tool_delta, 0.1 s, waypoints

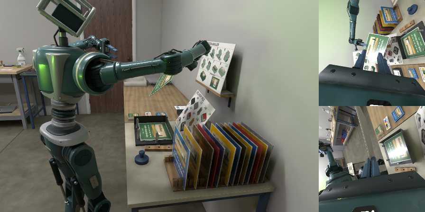R 105 196 1169, -62 65 45, 73 68 3, 2. L -271 129 1281, 80 30 -51, -14 93 33, 33. Base. Camera 651, 1 34 94, 100 -4 0

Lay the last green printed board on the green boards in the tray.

R511460548544506508498 L500500500500500500500 B500500500
